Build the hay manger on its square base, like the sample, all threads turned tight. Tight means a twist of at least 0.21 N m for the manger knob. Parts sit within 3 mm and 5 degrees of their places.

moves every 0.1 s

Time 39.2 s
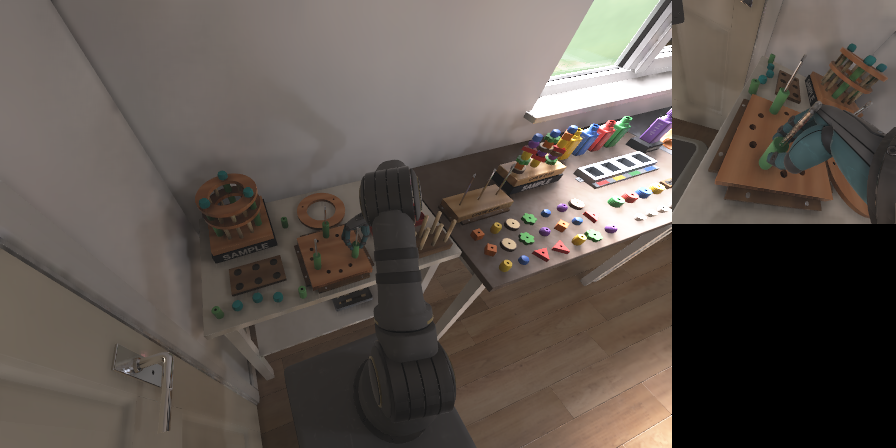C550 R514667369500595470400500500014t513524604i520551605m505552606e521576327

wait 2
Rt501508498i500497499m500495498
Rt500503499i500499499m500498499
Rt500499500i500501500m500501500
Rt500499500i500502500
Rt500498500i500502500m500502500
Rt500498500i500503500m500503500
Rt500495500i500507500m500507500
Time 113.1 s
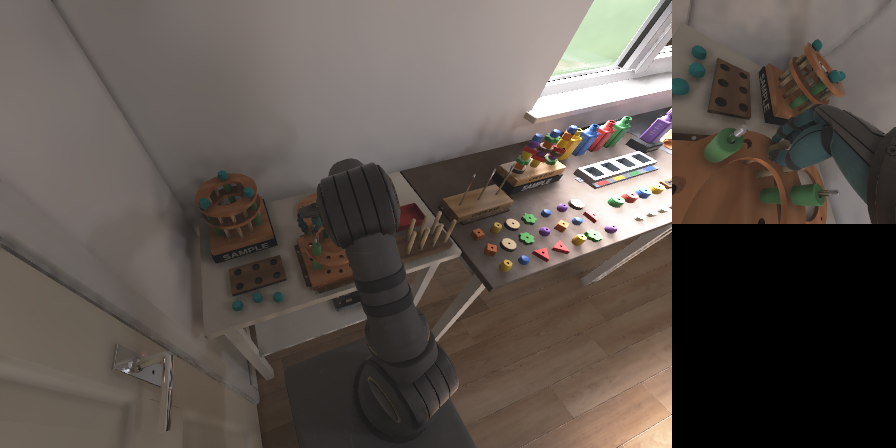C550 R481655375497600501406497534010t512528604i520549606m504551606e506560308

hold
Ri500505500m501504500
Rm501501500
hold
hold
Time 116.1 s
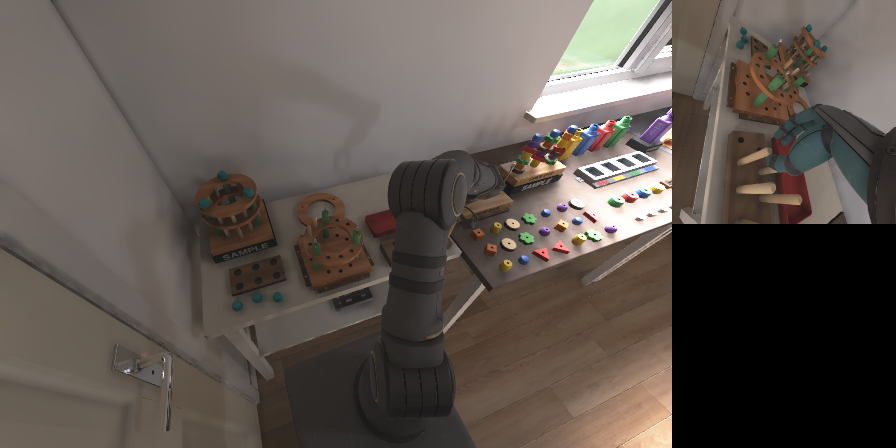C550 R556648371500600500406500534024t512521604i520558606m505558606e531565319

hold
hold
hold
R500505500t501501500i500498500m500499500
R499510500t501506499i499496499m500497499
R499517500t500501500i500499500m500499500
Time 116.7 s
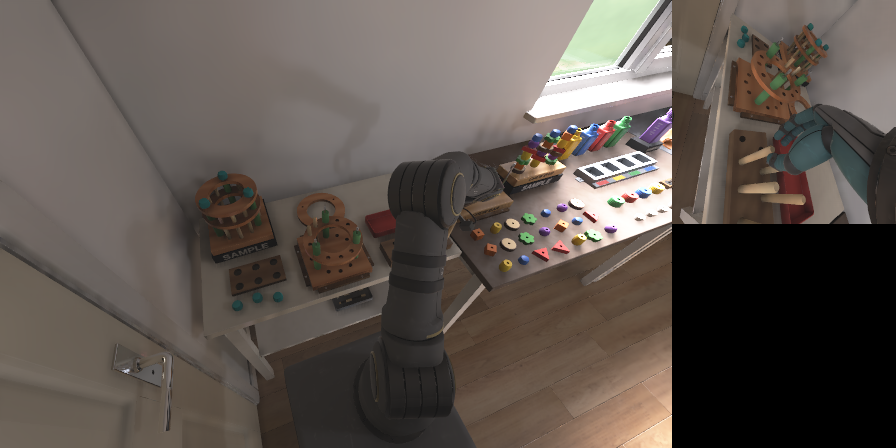C550 R556650371500600500406500534019t513524604i520555605m505556605e531566319

R499520501t500504499i500498499m500497499
R499520501t500500501i500499500m500499500
R499517501t500501500
R499511500t500505499i500497500m500497499
R500505500t500499500i500501500m500499500
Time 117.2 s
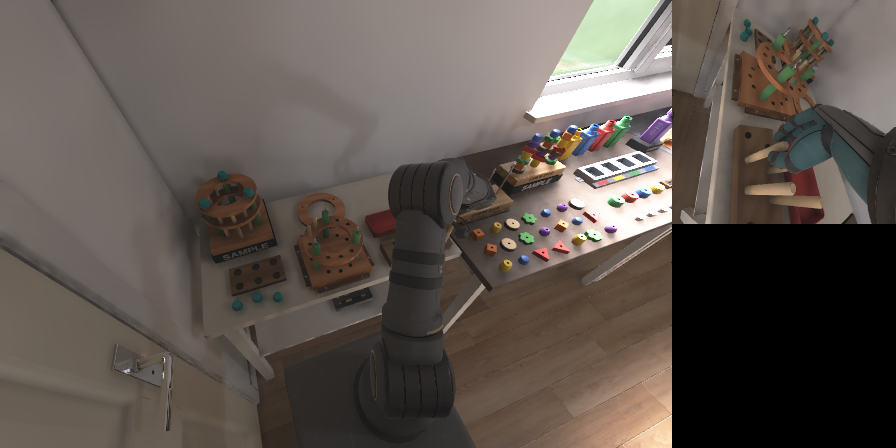C550 R555657372500600500406500534013t513527604i520553605m505554605e532569322

Ri500501500
Rt500499501i500498501m500499501
Rt500503500i500496500m500496500
Rt500504500i500495500m500495500
Rt500504500i500494500m500495500
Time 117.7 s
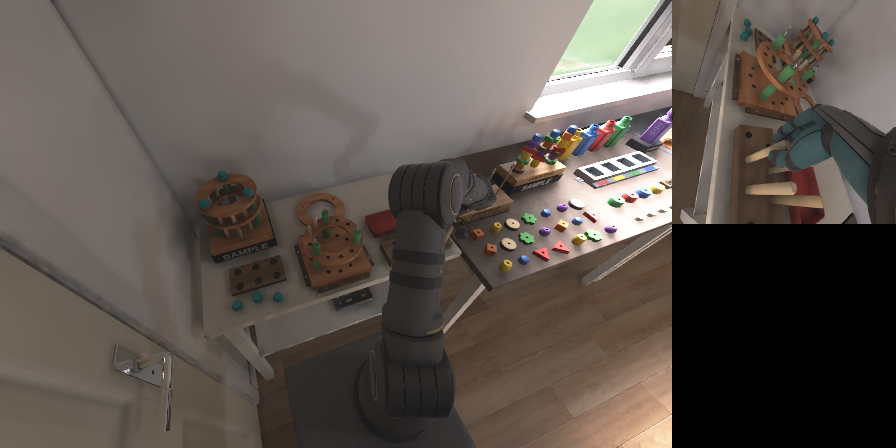C550 R555657372500600500406500534009t513528604i520550605m505550605e532569322

Rt500504500i500495500m500495500
Rt500500501i500494500m500495500
Rt500502499i500498499m500499499
Rt501507498i499498499m500499499
Rt501512496i499497498m500497498
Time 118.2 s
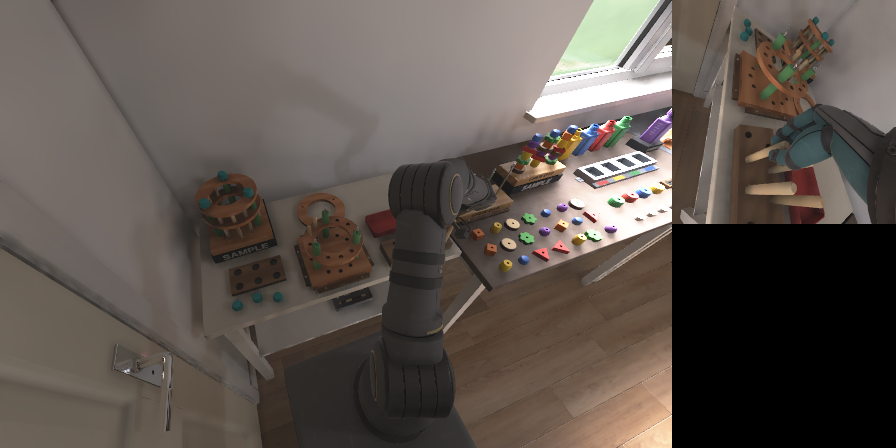C550 R555657372500600500406500534005t513529604i520547606m506548605e532569322

Rt501512496i499496498
Ri499494498m499494498
Rm499494497
hold
hold
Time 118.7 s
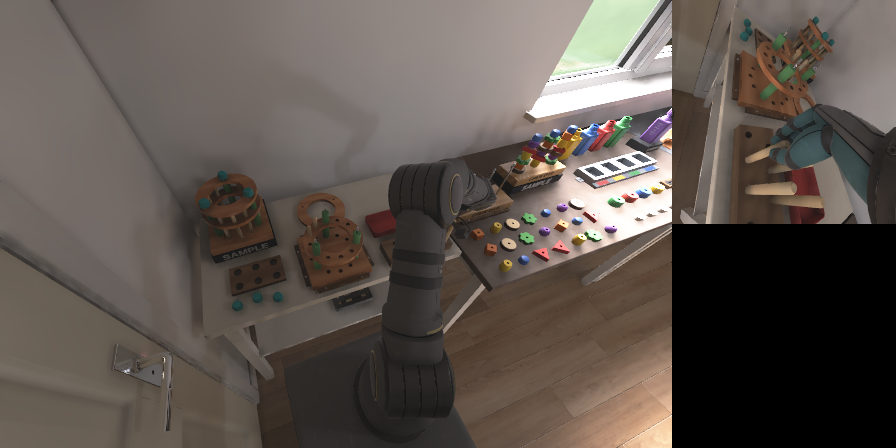C550 R555657372500600500406500534003t513530604i520546605m505547605e532569322

R500491500
R500480500
R498464500
R494452498
R482447492500498500500
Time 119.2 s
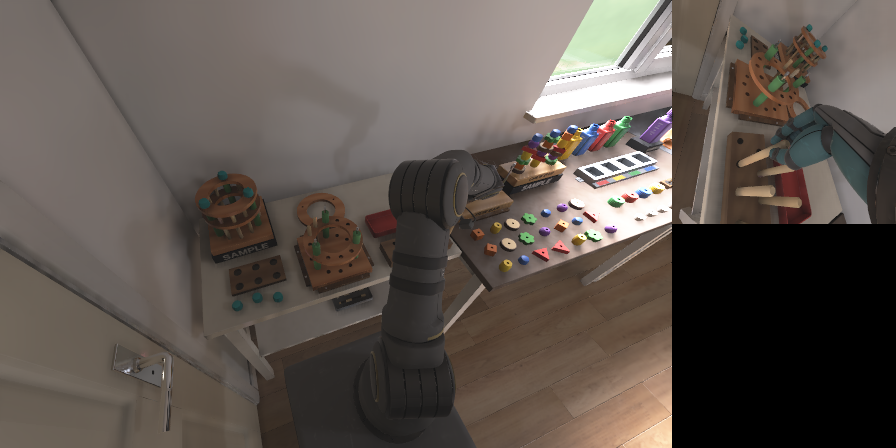C550 R554646371500600500406500534003t513530604i520546605m505547605e531564318

R469450485500496501500e483471464
R455460478500493501500
R446470475500492501500
R440477474500491501500
R437480476500491501500
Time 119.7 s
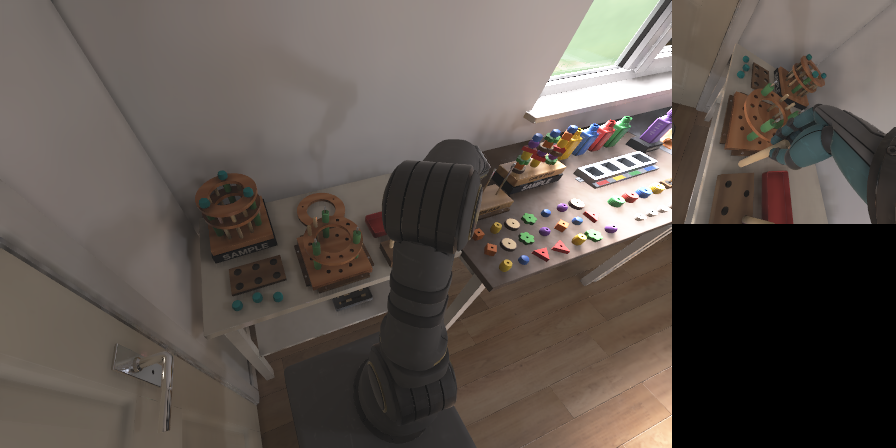C550 R538632363500600501403499526003t513530604i520546605m505547605e525552300

R435481481500491502500
R434481487500491502500
R434481495500491502500
R433481502500491501500
R434481510500491501500
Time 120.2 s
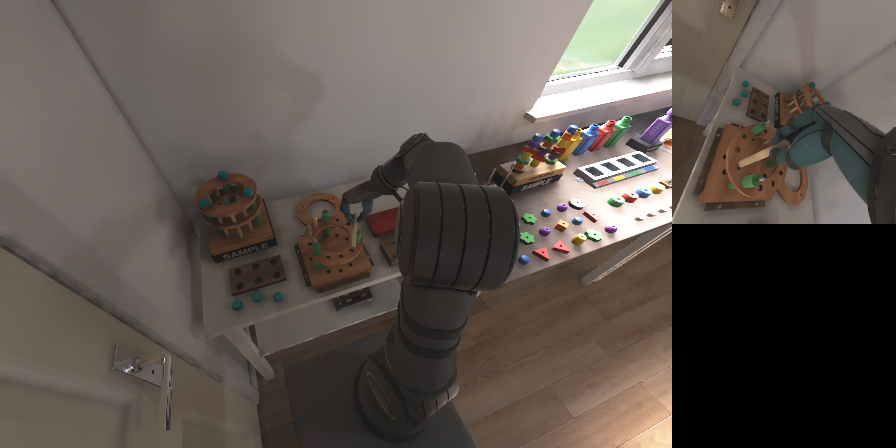C550 R508623359498600501401498512003t513530604i520546605m505547605e525548287

R434482516500491501500
R436486519501491502500
R439494519501491502500
R451511515
R465527511501496501500
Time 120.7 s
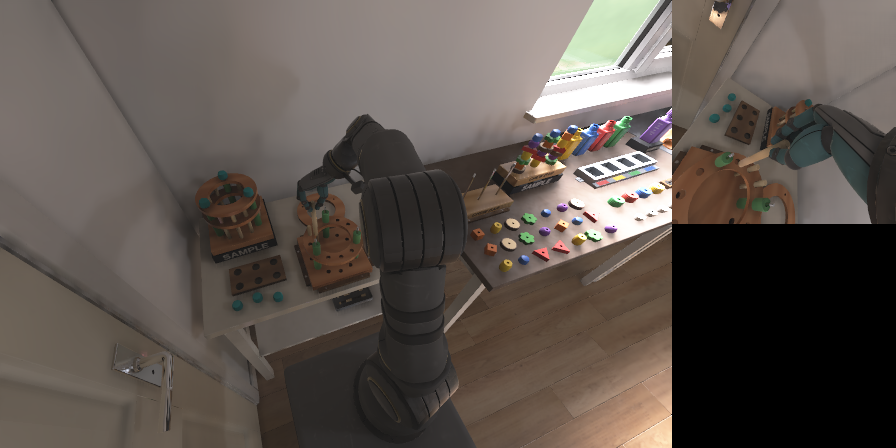C550 R484621365497600501400497500003t513530604i520546605m505547605e518550293

R481533506
R492530503e488507512
R498520501
hold
hold
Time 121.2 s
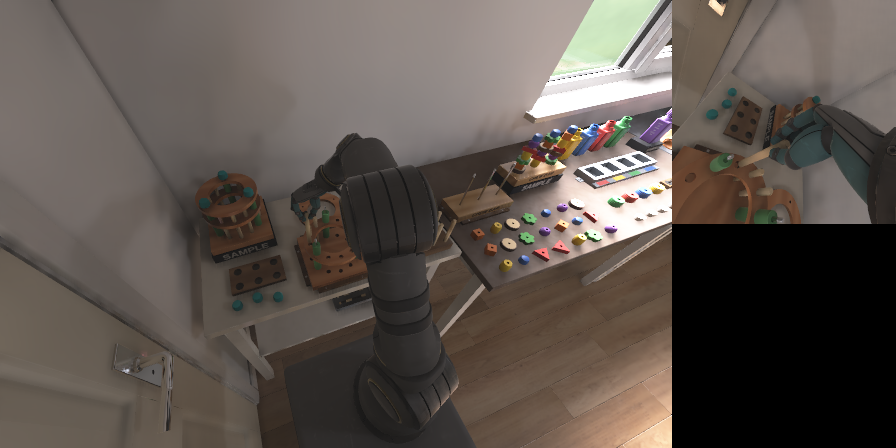C550 R481631366496600502400496499003t513530604i520546605m505547605e513553298

R501500501
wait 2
R501501500499500500500
R502501500498500501500
R502501500
R502501500
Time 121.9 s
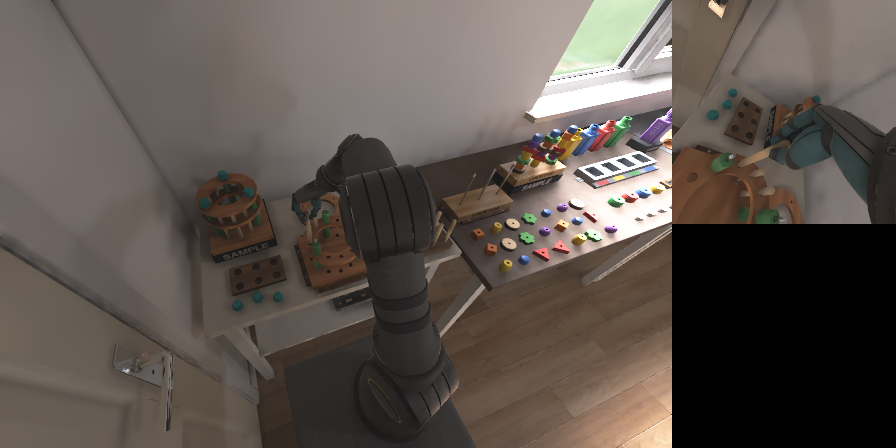C550 R481631366495600500400495499003t513530604i520546605m505547605e513553298

R501502500499500500500
R501504500
R500505501
R500505501
hold
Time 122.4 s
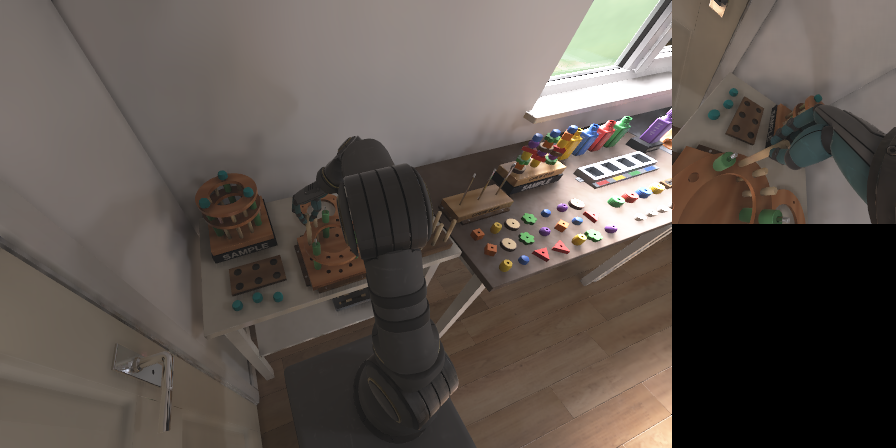C550 R481633366496600500400496500003t513530604i520546605m505547605e512553299

R501502500
Rt499510497i498494498
hold
hold
R500504500
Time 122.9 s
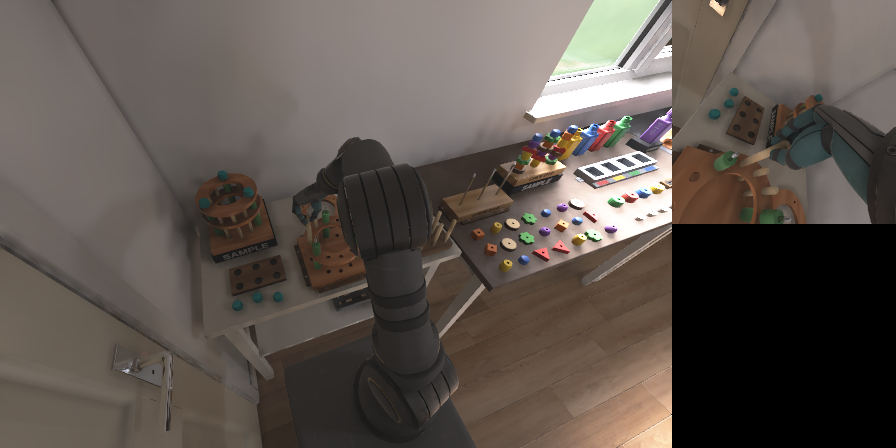C550 R481633366496600500400496500004t512530604i520545605m505547605e512553299

R500511500
R500523500
R501533501501500500500
R501540501
R500541500
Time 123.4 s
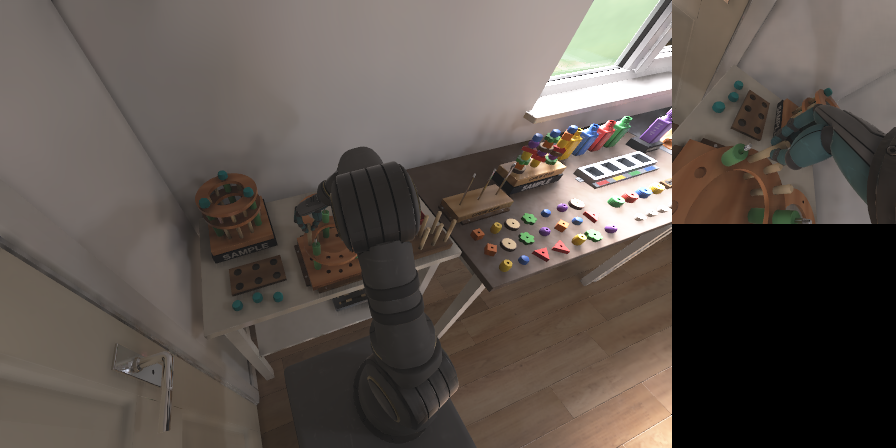C550 R481642366496600500400496499003t512530604i520545605m505547605e510556303

R500535500t502511497i499495498
R501527500
R501520500
R501515500
R501510500
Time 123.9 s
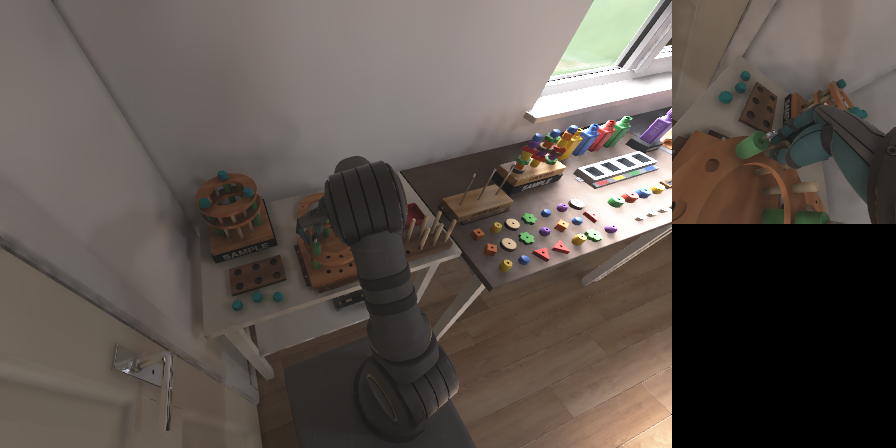C550 R481654366496600501400496499003t512530604i520545605m505547605e509560308

R500505500
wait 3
Rt501505498i499497499m500497499
Rt500499500i500499500m500499500
Ri500501500m500501500
Rt500499500i500502500m500502500
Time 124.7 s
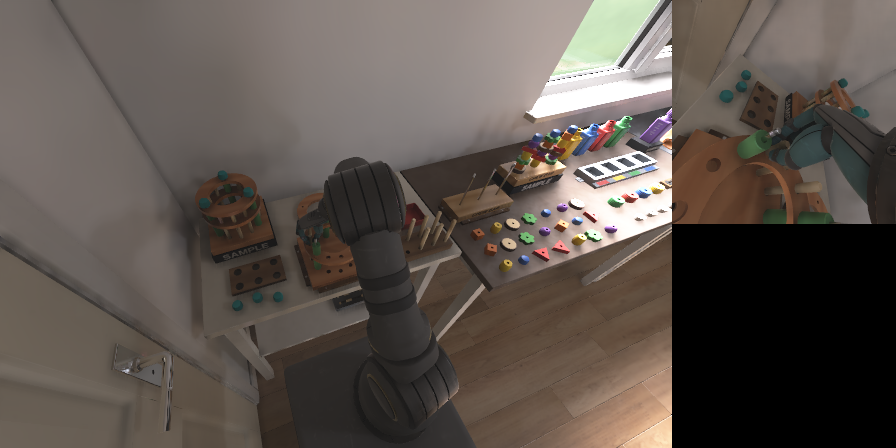C550 R481655366496600501400496499006t512528605i521546606m505548605e508560309

Rt500498500i500503500m500503500
Rt500497500i500503500m500503500
Rt500493500i500509500m500508500
Rt500495500m500506500
hold
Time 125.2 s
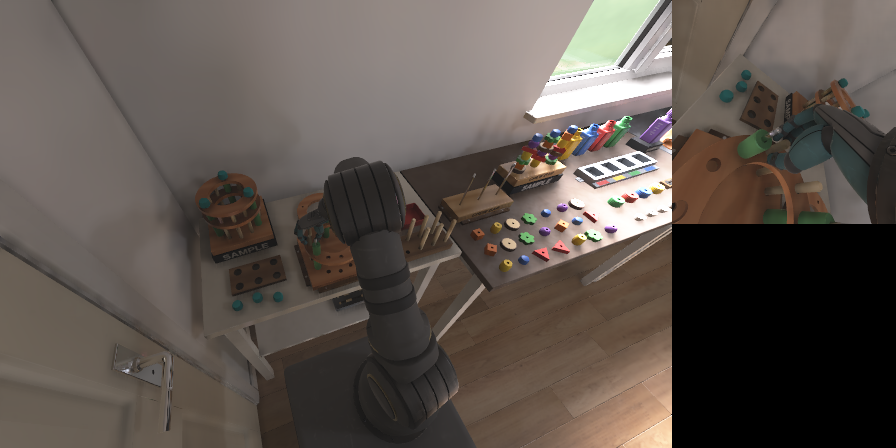C550 R481655366496600501400496499019t512523605i520554606m505556605e508560309

hold
hold
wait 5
R500494501
R501485501
R504471501
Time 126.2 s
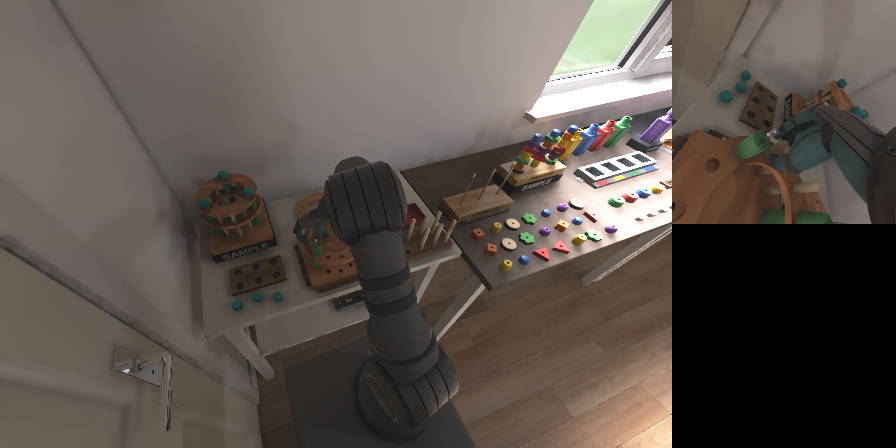C550 R481654366496600501400496499022t512522605i520556606m505557605e509559308

R510457502
R523453505500502500500t501499500i499501500m500501500e512486482
R540459509500506500500e514489487
R555474513499508499500i500501500
R566489515499510499500
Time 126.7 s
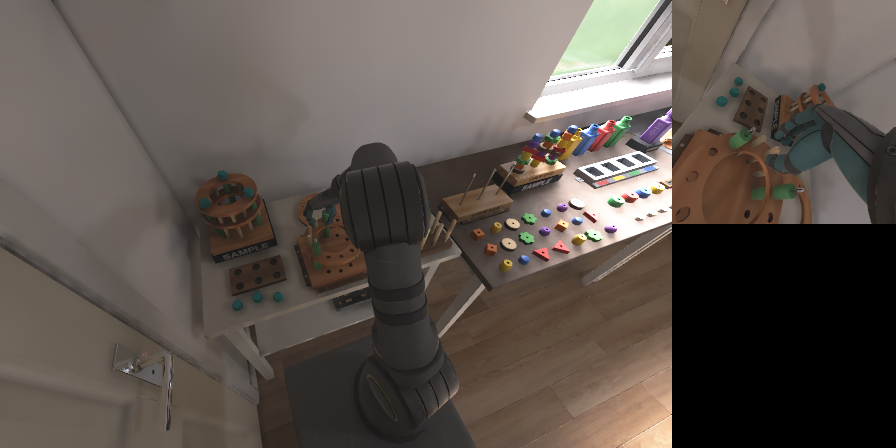C550 R489639368496600501400496503023t513521605i520557606m505557605e514555302

R570499516499510499500
R571504516500510499500
R571506516500509498500
R571506516500509498500
R571506516499509498500e516518527
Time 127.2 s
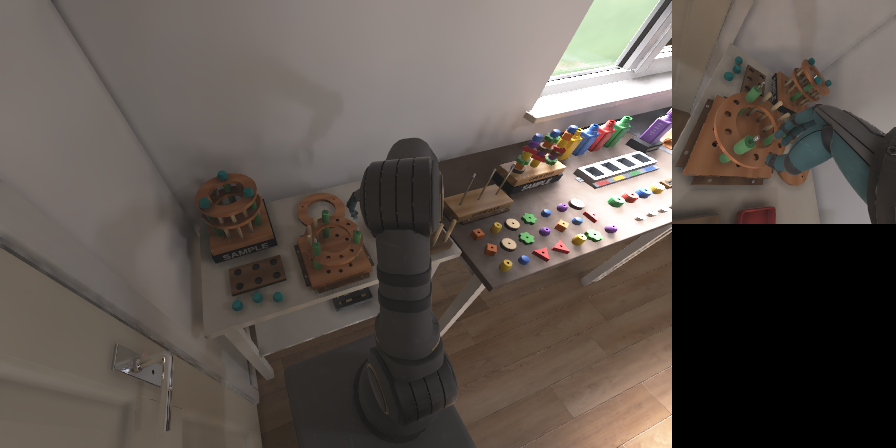C550 R520639375498600501402497518024t513521605i520558606m505558605e520558309

R571506516499509499500e519520528
R570506516499509499500e522523528
R568506516500509499500e526523525
R561508514500508499500e526523522
R549511511500507499500
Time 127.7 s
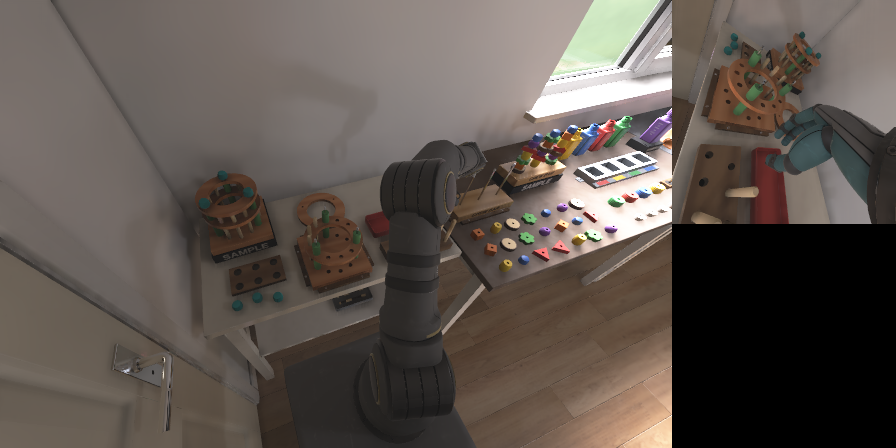C550 R546641381499600500404499529024t513521605i520558606m505558605e529567320

R534516507500505499500
R519520504
R509518502
R503512501
hold
